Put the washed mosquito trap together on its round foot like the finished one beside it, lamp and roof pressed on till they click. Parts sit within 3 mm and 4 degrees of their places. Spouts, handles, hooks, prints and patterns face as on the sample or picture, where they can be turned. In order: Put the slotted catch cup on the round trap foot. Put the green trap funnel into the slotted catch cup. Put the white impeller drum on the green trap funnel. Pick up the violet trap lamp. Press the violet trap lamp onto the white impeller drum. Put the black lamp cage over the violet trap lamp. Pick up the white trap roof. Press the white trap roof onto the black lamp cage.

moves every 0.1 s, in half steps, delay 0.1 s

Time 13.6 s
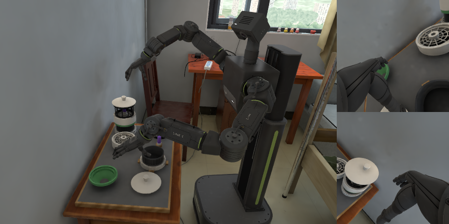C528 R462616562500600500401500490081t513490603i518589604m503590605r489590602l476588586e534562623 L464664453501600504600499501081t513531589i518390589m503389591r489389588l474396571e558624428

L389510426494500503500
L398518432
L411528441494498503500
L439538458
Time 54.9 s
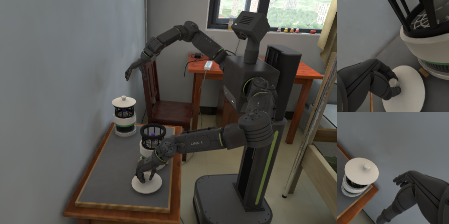C528 R462616562500600500401500490081t513490603i518589604m503590605r489590602l476588586e534562623 L484673436500600500600500493012t513476604i518452605m503451605r490457602l477455592e575600415

L503424500
L503406500
L503388503t501487496i500509497e516470496
L501376501501500501500t501485495i500510496e514466498
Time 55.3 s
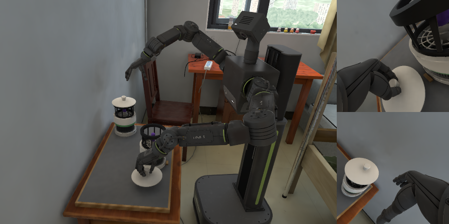C528 R462616562500600500401500490081t513490603i518589604m503590605r489590602l476588586e534562623 L484661436499600500600501493012t513477604i517452605m503452605r490458602l477456592e578597414

L503366503t501484495m501505498
L503362506
L504368516t501485496
L506380530t501487496i498509497
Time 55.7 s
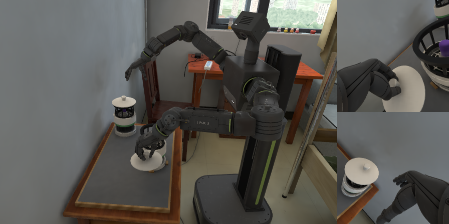C528 R462616562500600500401500490081t513490603i518589604m503590605r489590602l476588586e534562623 L484640436499600501600501493012t513477604i519453605m504452605r490458602l477456592e580592413

L511406558t501488497i498508497
L514434585499500501500t501489497e481468512
L518464610e477470513
L520486621t501490497i500508497m500504498e471470516
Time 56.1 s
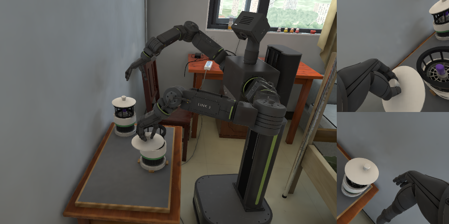C528 R462616562500600500401500490081t513490603i518589604m503590605r489590602l476588586e534562623 L485626445498600500600502493012t513477604i517453605m504452605r490458602l477456592e578587415

L520502624t501490498i500507498
L520510615501500501500t501489497i500508497
L515518590t501487497i499509497m500505498
L512520560
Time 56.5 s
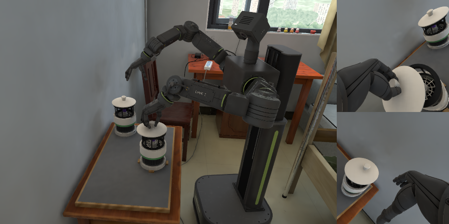C528 R462616562500600500401500490081t513490603i518589604m503590605r489590602l476588586e534562623 L488626464498600500600502493012t513477604i518453605m504452605r490458602l477456592e573584418

L507518531
Lt501490497i499507497m500504498
Lt501494499i499505498
Lt501495499m500503498
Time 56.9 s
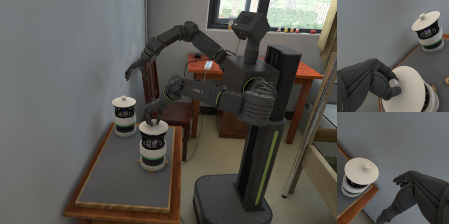C528 R462616562500600500401500490081t513490603i518589604m503590605r489590602l476588586e534562623 L489629469498600500600502493012t513477604i517453605m503452605r490458602l477456592e571584418

Lt500493498
Lt500491498
L501498501t500488497i500507498m500503499
L500500503t501487497m501504499
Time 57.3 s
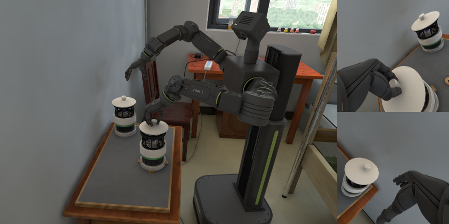C528 R462616562500600500401500490081t513490603i518589604m503590605r489590602l476588586e534562623 L489629470498600500600502493013t513478604i517453605m503453604r490458602l477456592e571584418

L497502503503500500500i500508497m501504498
L497504503t501486497i500509497m501506498r500501500l500502500
L499508501t500488497
L500510500t500490498i499508498m500505498l500501500
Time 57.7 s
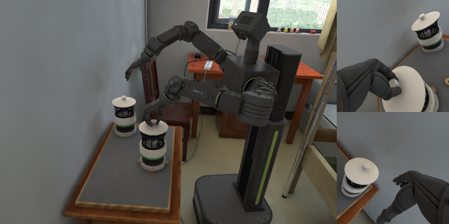C528 R462616562500600500401500490081t513490603i518589604m503590605r489590602l476588586e534562623 L488629470498600502600502493012t513478604i518453605m504452605r490458602l477457592e571584418

L501514501t500492498i499506498
L501512501t500494499i499505499m500504499
L501510501t500495499i500504498m500503499
Lt500495499m500502499
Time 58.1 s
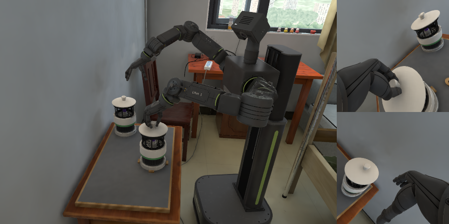C528 R462616562500600500401500490081t513490603i518589604m503590605r489590602l476588586e534562623 L488632470498600502600502493013t513479605i518453606m504453605r490459602l477458592e571585418

hold
Lt500496499i499503499
Lt500495499
Lt500492499i499505499
Lt501489498i500506498m500503499
Lt501487497i500507498
L501504501t501489498
L501506501t501492498i499505498
L501512501t500494499i499504498
